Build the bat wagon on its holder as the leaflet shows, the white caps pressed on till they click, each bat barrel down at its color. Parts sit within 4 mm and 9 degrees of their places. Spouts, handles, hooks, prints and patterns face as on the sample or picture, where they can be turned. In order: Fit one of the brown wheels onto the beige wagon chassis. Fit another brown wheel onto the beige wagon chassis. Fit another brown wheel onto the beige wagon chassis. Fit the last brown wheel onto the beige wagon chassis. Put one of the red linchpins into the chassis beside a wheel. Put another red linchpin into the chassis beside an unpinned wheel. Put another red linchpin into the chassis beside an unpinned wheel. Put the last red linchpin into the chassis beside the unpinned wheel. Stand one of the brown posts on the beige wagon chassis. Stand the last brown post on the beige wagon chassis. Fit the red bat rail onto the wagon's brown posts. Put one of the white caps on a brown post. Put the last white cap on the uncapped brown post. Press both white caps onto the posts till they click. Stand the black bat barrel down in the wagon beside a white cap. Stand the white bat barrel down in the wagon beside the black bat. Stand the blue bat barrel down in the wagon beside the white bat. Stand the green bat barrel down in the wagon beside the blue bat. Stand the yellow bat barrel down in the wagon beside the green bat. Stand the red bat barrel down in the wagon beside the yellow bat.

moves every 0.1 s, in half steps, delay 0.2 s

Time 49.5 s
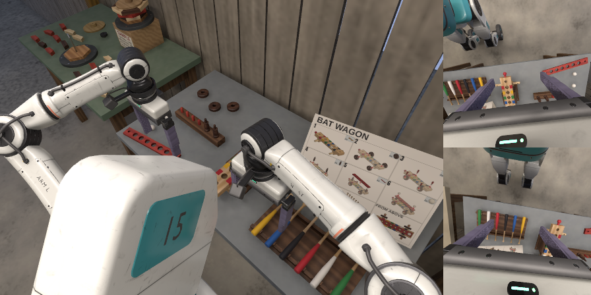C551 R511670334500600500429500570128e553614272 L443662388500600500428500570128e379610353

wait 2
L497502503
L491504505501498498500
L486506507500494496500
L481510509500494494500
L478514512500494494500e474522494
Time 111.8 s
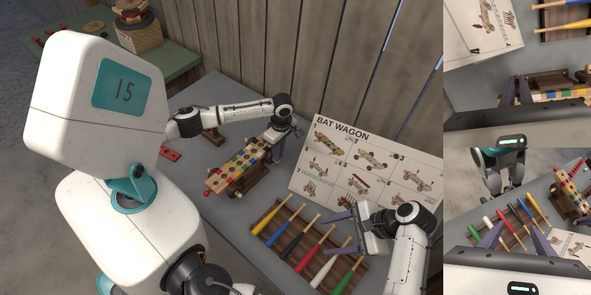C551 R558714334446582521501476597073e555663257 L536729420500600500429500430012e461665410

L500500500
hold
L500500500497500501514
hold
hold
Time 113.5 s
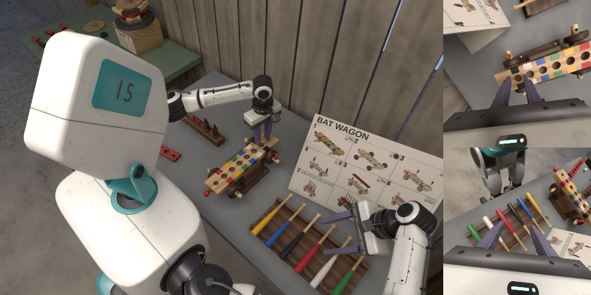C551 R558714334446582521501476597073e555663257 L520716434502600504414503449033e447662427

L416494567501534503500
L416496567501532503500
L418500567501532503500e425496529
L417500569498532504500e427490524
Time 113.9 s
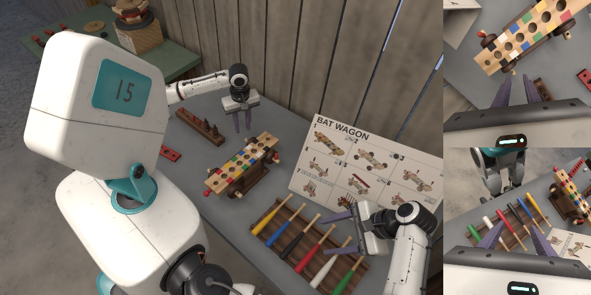C551 R558714334446582521501476597073e555663257 L501714449502600504404503473033e429663438

L415500568498532504500
L415500568501532503500
L416500567501532503500
L418500567500532504500
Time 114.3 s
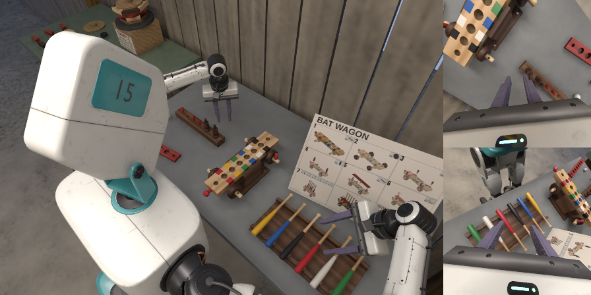C551 R558714334446582521501476597073e555663257 L483714464501600504400501497033e413662444

L421506565500532504500
L428514559499532502500
L439530548499532502500
L451544538497532501500
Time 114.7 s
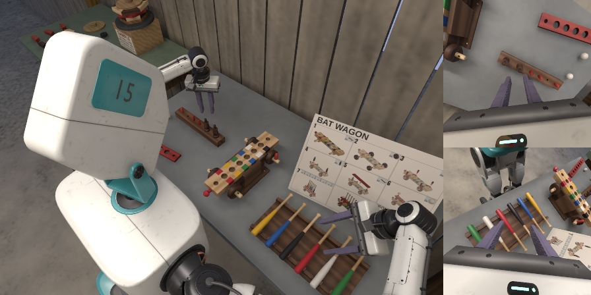C551 R558714334446582521501476597073e555663257 L465715478500600504402499522033e399662445

L468556524497532503500
L483558515497528503500e494510498
L493546506497520501500e498506499
L499528502500510500500e500508500
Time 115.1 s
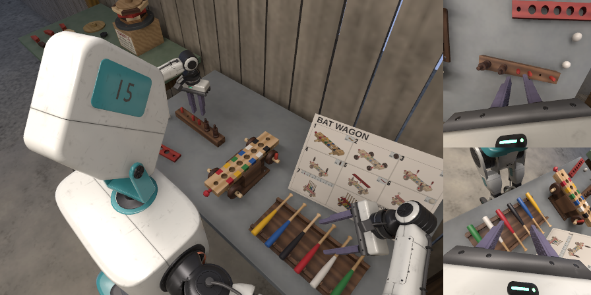C551 R558714334446582521501476597073e555663257 L456726485500600501410499544033e393665445

L500516500500504500500
hold
hold
hold
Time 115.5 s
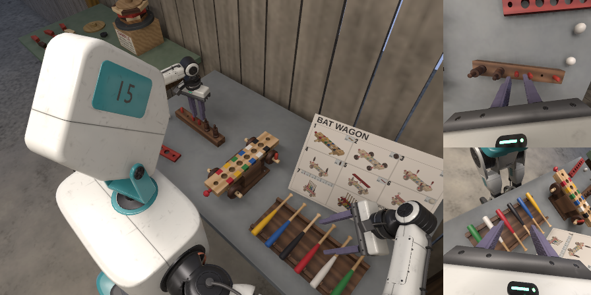C551 R558714334446582521501476597073e555664257 L456731486500600500414500551033e393667445

L500506500
L500516500
L498528499
L498536499
L500530500
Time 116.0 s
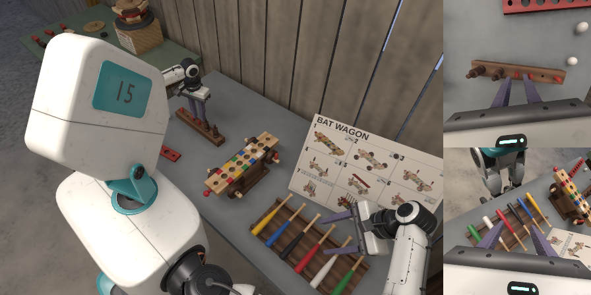C551 R558714334446582521501476597073e555664257 L456734486500600500414500551033e393667445

L501522498
hold
hold
hold
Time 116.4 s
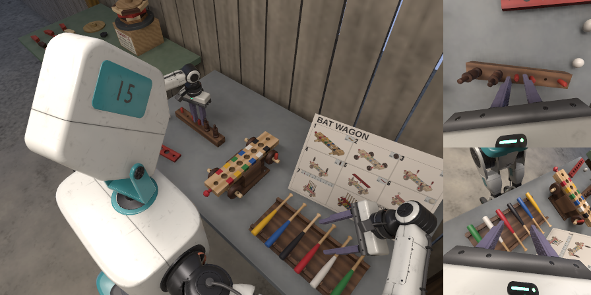C551 R558714334446582521501476597073e555664257 L455740486500600500414500551033e393670444

L500500500500500500467
hold
hold
hold
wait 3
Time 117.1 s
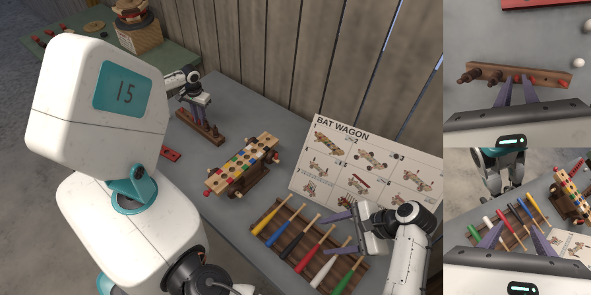C551 R558714334446582521501476597073e555664257 L456740486500600500414500551016e393670444

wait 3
L500490500
L500476500
L499462502
L500456500
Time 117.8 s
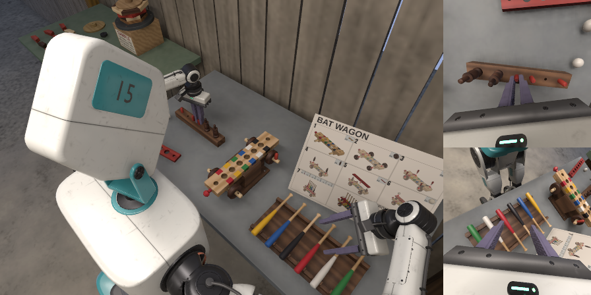C551 R558714334446582521501476597073e555664257 L456738486500600500414500551012e393670444

L503454493500504500500
L507452483500510500500
L515452463499520502500
L522450446499530502500
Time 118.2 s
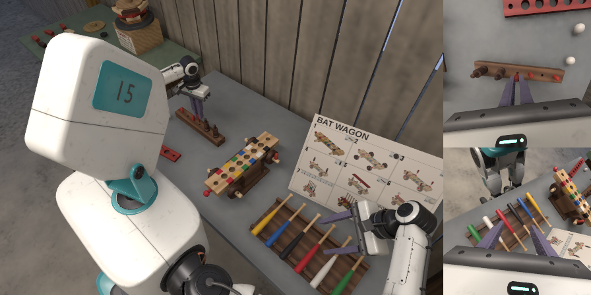C551 R558714334446582521501476597073e555664257 L456728485500600500415500553012e392667445

L527452435500534500500
L529454432498536499500
L529460430497536501500e508480501
L530466428497536501500e513484501
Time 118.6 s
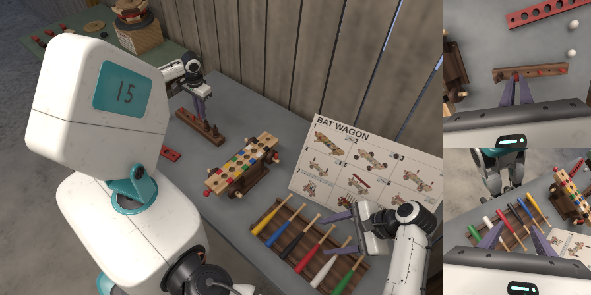C551 R558714334446582521501476597073e555664257 L461718473500600501429499570012e392664445

L532472424498536499500
L533478421498536499500
L534484419500536500500
L537490418500538500500e532484501
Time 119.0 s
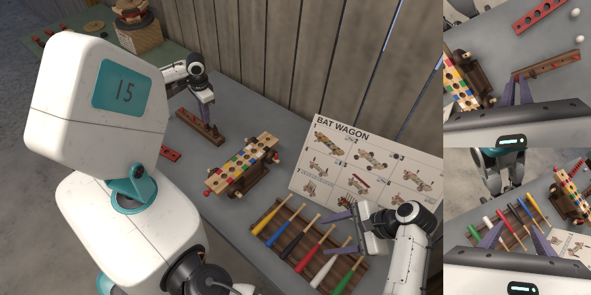C551 R558714334446582521501476597073e555663257 L468711456500600500451500587012e395661445

L536496415497536501500e535478499
L536498413498536499500e540490497
L537500411498536499500e543498496
L537502411498536499500
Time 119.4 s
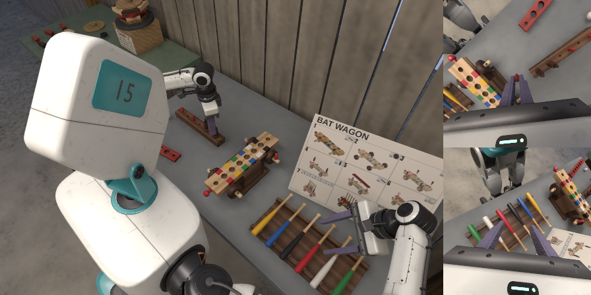C551 R558714334446582521501476597073e555663257 L475709438499600500477499597012e402658445

L538500414500536500500e555488493
Re500500500 L536500413500536500500e557476489
L537500411498536499500e561484484
L536500413498536499500e560492480
